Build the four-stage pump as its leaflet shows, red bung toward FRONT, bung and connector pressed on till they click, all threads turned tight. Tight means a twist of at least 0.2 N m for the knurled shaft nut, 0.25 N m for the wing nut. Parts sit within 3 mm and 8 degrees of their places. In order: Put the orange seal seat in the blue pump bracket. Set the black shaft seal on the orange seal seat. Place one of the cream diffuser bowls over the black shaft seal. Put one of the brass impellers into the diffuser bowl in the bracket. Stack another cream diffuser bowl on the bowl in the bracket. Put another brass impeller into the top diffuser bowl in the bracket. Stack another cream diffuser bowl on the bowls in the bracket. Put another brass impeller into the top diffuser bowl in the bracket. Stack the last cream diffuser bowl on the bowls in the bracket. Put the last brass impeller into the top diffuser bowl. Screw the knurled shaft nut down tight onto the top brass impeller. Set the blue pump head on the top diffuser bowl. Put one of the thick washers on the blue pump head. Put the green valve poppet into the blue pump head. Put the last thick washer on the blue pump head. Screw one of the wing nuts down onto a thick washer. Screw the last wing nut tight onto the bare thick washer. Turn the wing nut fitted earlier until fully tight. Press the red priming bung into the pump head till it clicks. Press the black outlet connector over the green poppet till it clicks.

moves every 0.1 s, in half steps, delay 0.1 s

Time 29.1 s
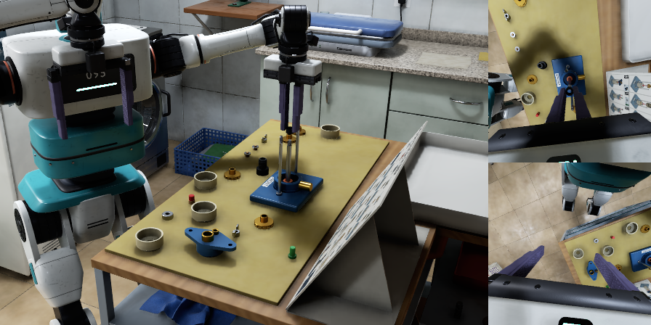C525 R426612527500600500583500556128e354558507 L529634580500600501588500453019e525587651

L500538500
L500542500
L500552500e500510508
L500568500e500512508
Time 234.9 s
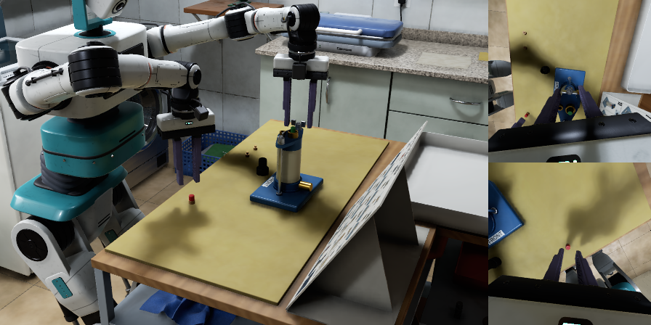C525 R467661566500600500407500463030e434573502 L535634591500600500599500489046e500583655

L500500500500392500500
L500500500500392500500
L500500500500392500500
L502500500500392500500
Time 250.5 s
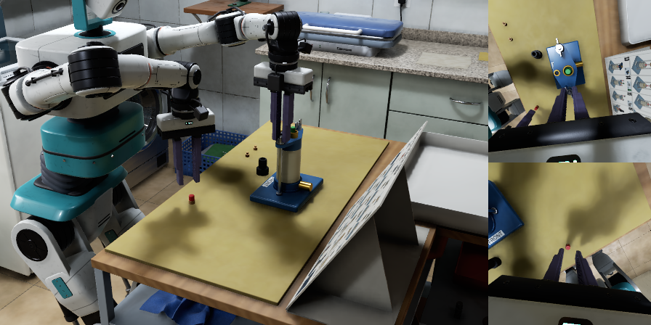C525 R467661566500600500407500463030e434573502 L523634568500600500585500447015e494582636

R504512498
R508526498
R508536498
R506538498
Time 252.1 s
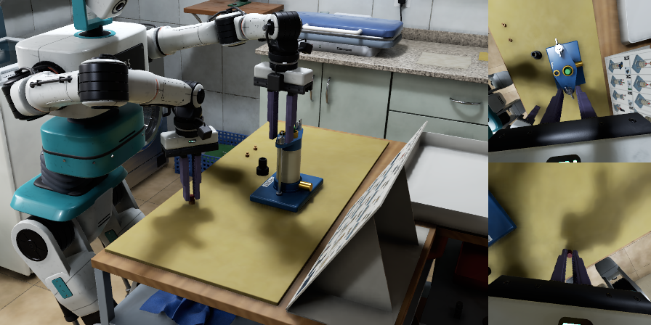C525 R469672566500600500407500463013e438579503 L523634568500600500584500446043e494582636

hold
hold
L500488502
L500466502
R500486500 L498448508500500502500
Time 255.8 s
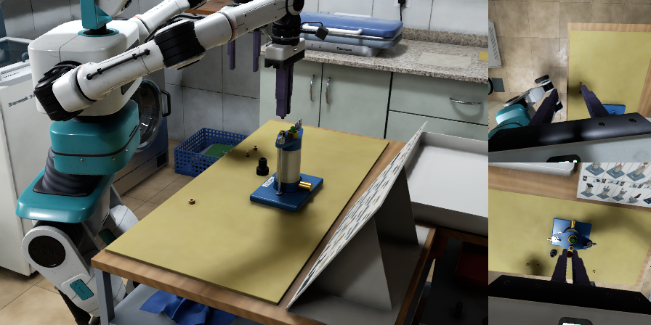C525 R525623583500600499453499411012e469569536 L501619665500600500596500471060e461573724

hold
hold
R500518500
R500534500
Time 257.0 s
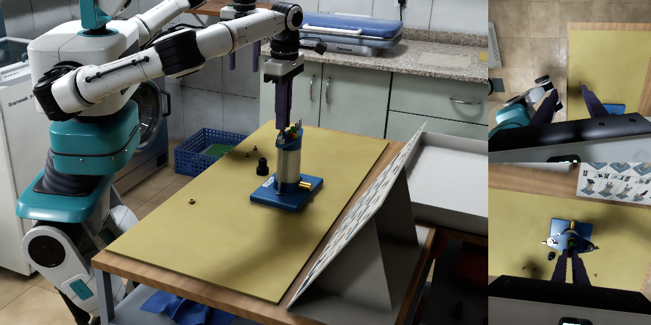C525 R525632582500600500453500412012e469573532 L501619664500600500596500470060e461573723

hold
hold
hold
R500506502
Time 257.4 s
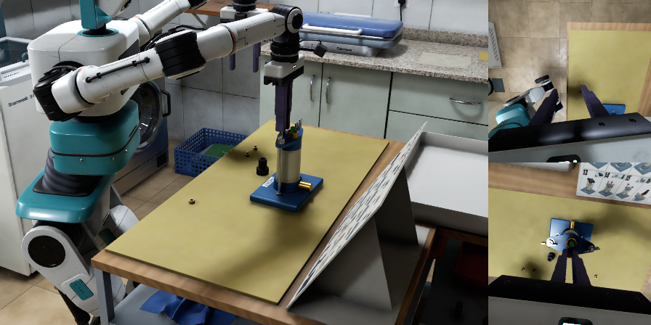C525 R525633582500600500453500412012e470573532 L501619664500600500596500471060e461573723

R500500502500500500510
R500500502500500500508
hold
hold
R500494500
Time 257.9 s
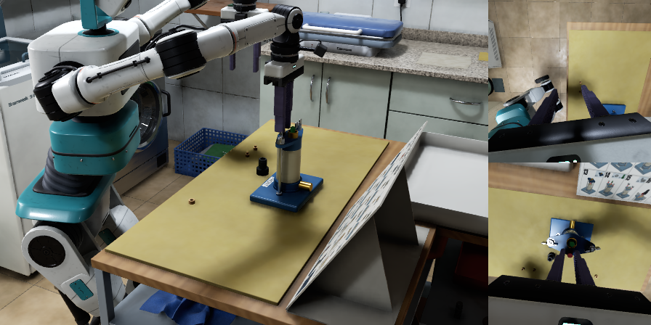C525 R525633583500600500453500412020e470573532 L501619664500600500596500471060e461573723

R500474500
R498454506500498500500
R492448522500492500500
R483454540500486500518
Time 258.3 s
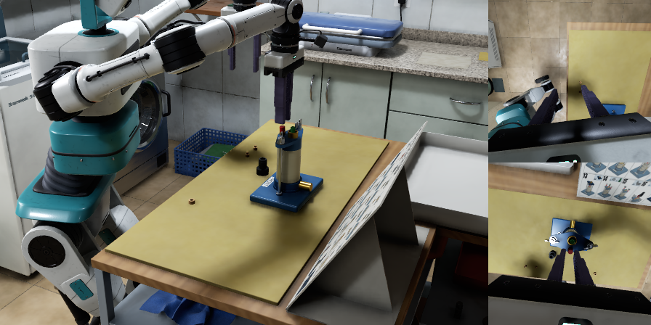C525 R525626584500600500454500411020e469571534 L501619664500600500596500471060e461573723

R473480563500478500500
R466508579500470500500
R473542569500468500500
R479572552500468500500
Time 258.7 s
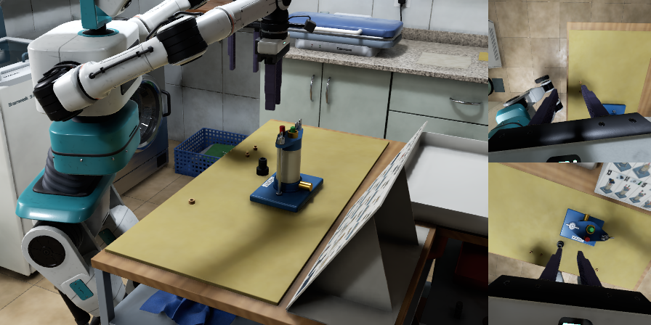C525 R519624598500600500472500404038e470568541 L501619664500600500596500471060e461573723

R485592538500468502500
R487600530502468502500
R490600526502468500500
R492594520500468498500
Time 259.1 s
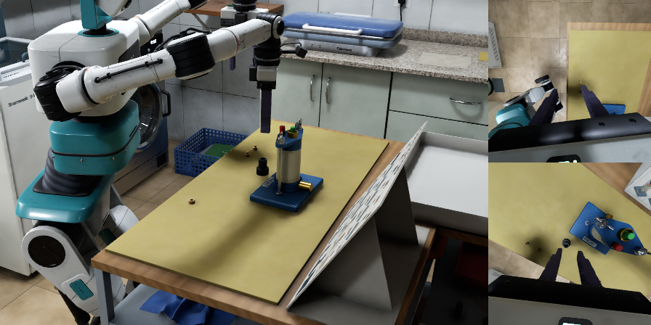C525 R515645606500600500497500400038e474577544 L501619664500600500596500471060e461573723

R494574514500468500500
R498548508502472500500
R500524502502484500500
hold
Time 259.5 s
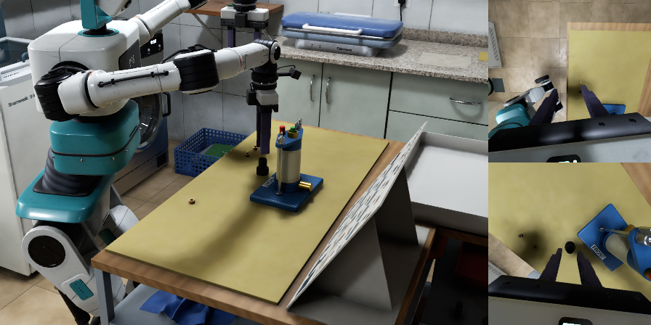C525 R514659609500600500519500402038e476585545 L501619664500600500596500471060e461573723

R500500500500500500500
hold
R500502500
R500512500
R500524500
R500532500
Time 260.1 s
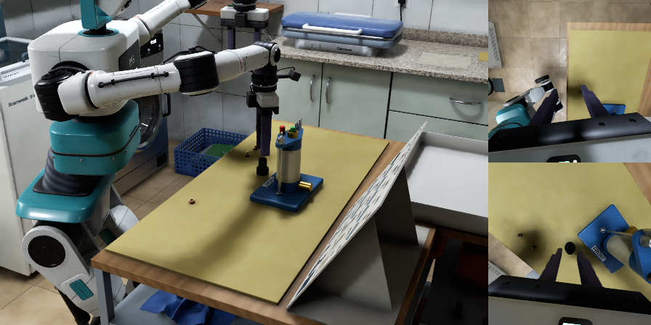C525 R514660609500600500520500402038e476587545 L501619664500600500596500471060e461573723

R502534500
R502530500
R500522500
R500512500
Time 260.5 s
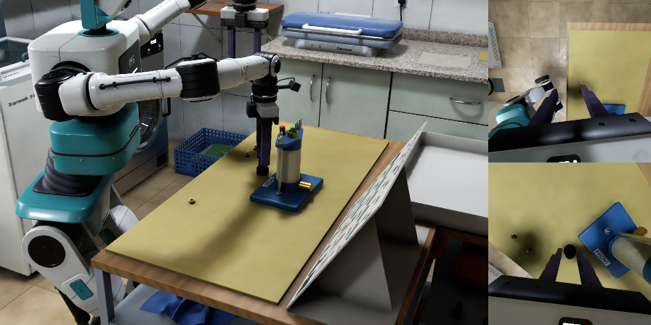C525 R515667609500600500520500402038e477590545 L501619664500600500596500471060e461573723

R500508500e498496498
hold
hold
hold
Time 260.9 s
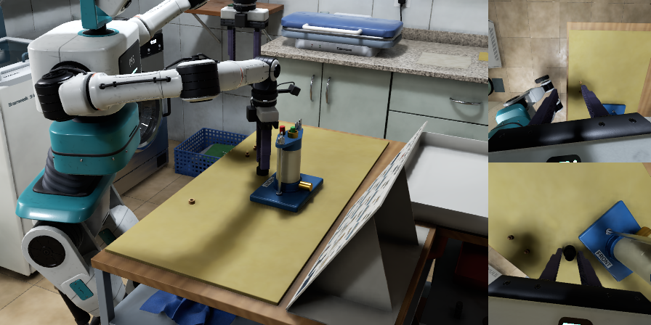C525 R515670609500600500520500402038e477590545 L501619664500600500596500471060e461573723

R500500500500500500462
hold
hold
hold
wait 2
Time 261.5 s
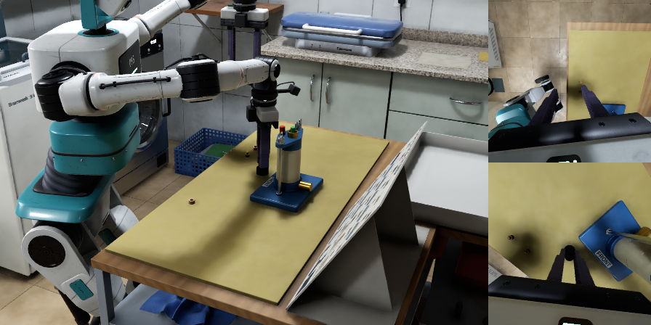C525 R515670609500600500520500402021e477590545 L501619664500600500596500471060e461573723

hold
hold
R500488498
R502466496
R506438490500508500500
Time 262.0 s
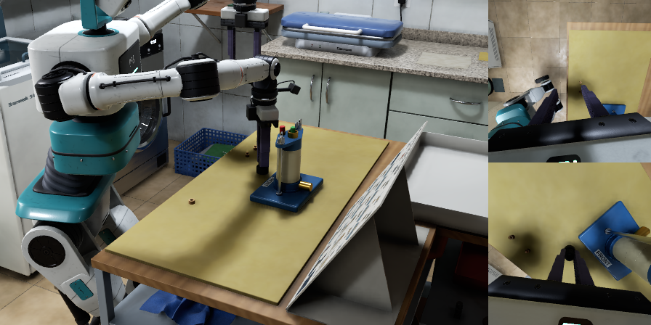C525 R515668609500600500520500402021e477590545 L501619664500600500596500471060e461573723

R510418480500520500500
R515408472500528500500
R519404468498530500500
R521404466498530500500
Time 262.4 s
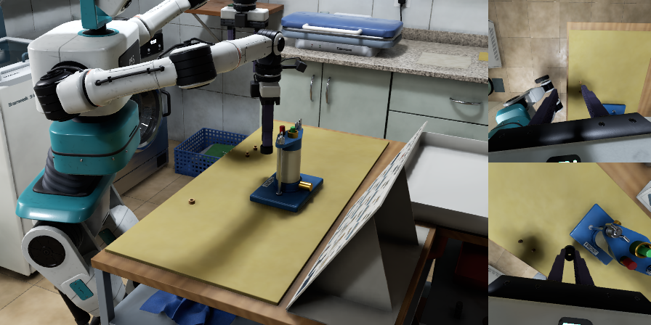C525 R517649604500600500503500400021e475582542 L501619664500600500596500471060e461573723

R521406464500528500500
R521408460500528502500
R525412454500530502500
R533430445498530500500
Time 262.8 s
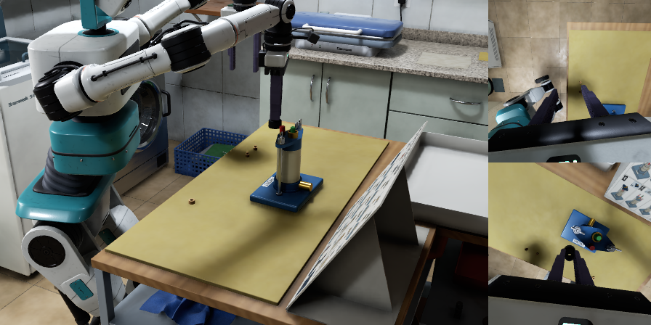C525 R522628595500600501481501402021e471573541 L501619664500600500596500471060e461573723

R539456433498528500500
R537480435500528500500
R529498451500530498500
R517504470498522498500
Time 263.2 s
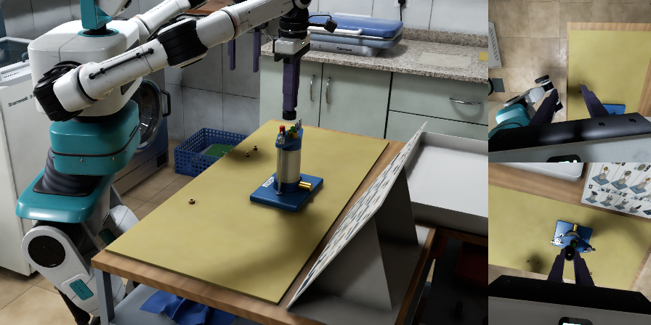C525 R530619582500600501459501409021e470569540 L501619664500600500596500471060e461573723

R506502488498510500500
hold
R500502500
hold
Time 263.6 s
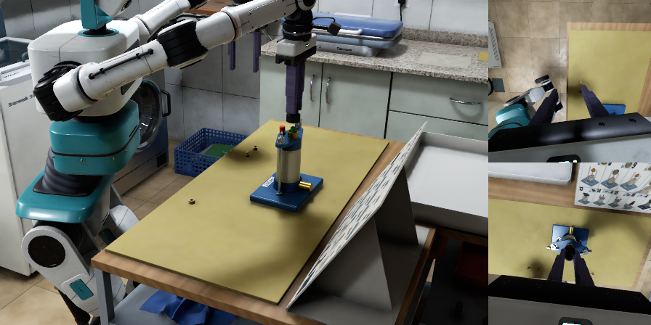C525 R531620579500600500452500412021e470570540 L501619664500600500596500471060e461573723

hold
R500512500
R500524500
R502526498
R502522500
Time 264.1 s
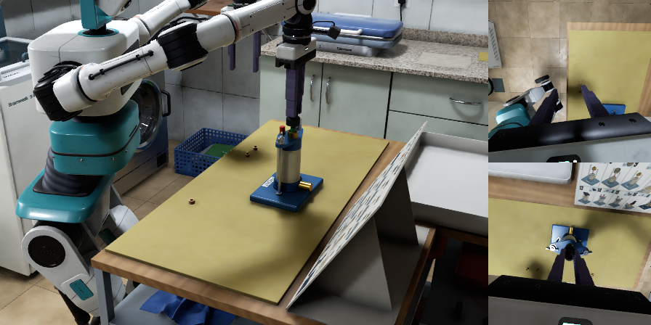C525 R531622579500600500452500412021e470571538 L501619664500600500596500471060e461573723

R500522500
R498522500
R500518500
R500518502
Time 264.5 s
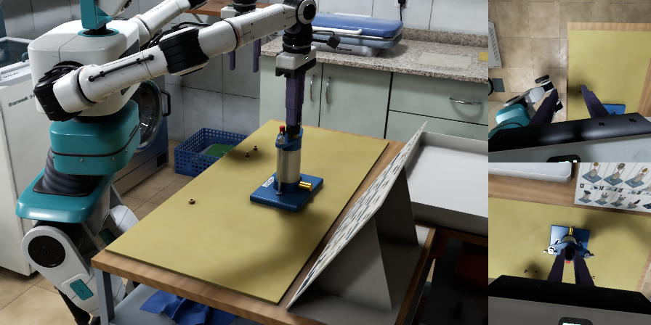C525 R531627579500600500452500412021e471573537 L501619664500600500596500471060e461573723

R500518502
R500518500
R500524500
R500526502
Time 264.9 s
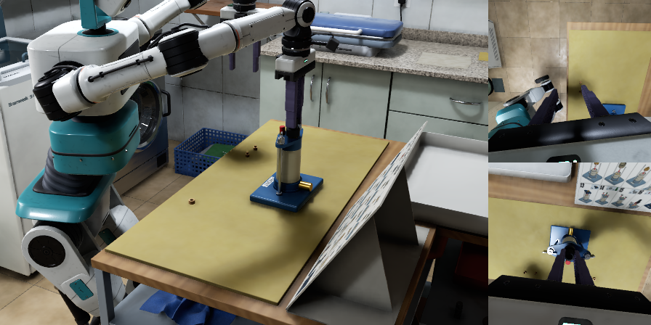C525 R531629579501600500452500412021e471573536 L501619664500600500596500470060e461573723

R500522502
hold
hold
R500510500
R500502500500500502510
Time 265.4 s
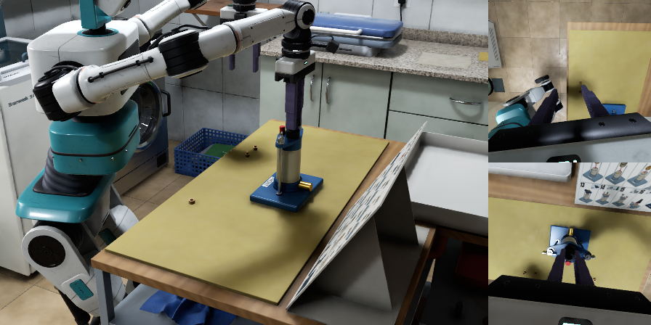C525 R531630579500600500452500412021e471574536 L501619664500600500596500471060e461573724

R500500502500500500509
hold
hold
hold
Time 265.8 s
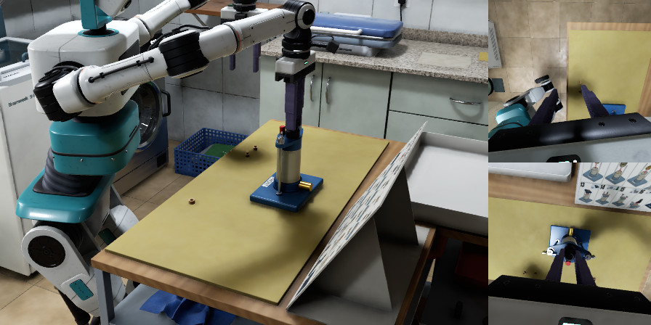C525 R531630579500600500452500412031e471574536 L501619664500600500596500471060e461573723

R500498500
R500494498
R500474498
R496452502
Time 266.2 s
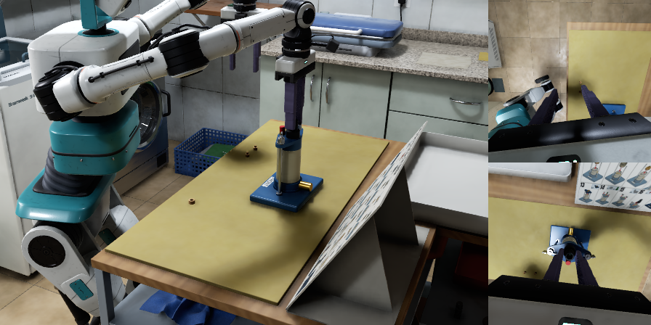C525 R531629579500600500452500412030e471574536 L501619664500600500596500471060e461573723

R482440506
R464440507500500500540
R436456513500500500540e475464472
R412472520500500502540e467466455
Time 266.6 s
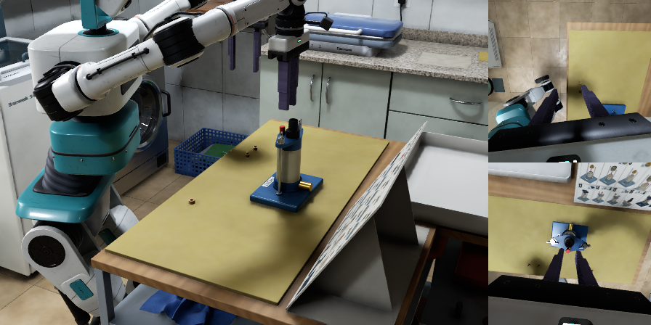C525 R525616580501600500452500412030e468568536 L501619664500600500596500471060e461573723

R402482522500500502540
R406484520500500502535
R426490515
R450494511
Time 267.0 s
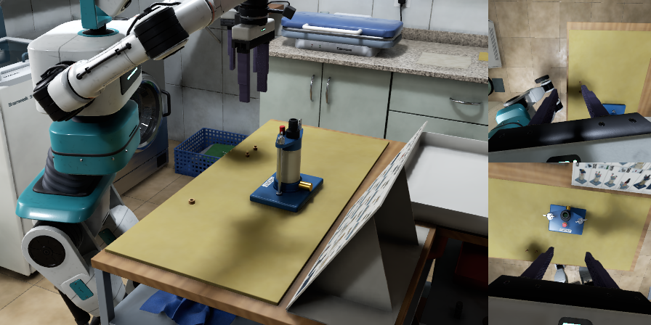C525 R505612585501600500452500412080e461561527 L501619664500600500596500470060e461573723

R476498506
R492500502
hold
hold
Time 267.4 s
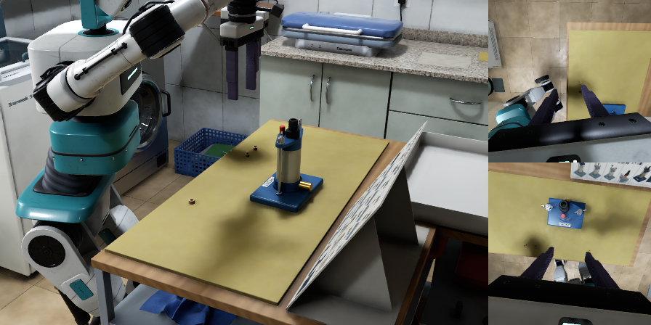C525 R500611586500600500452500412080e460560525 L501619664500600500596500471060e461573723

hold
hold
hold
hold
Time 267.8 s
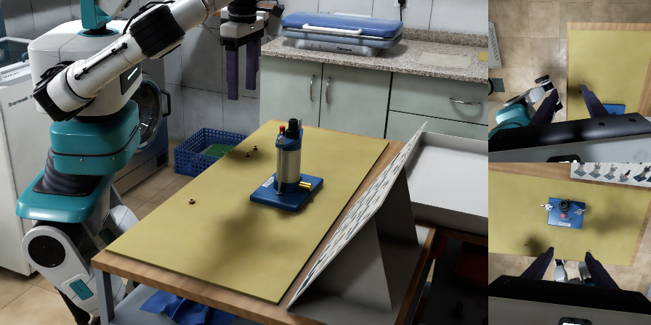C525 R500611586500600500452500412080e460560525 L501619664500600500596500471060e461573723

hold
hold
hold
hold
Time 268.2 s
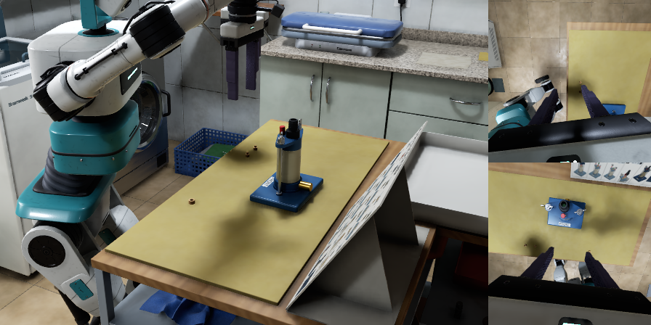C525 R500611586500600500452500412080e460560525 L501619664500600500596500471060e461573723

done
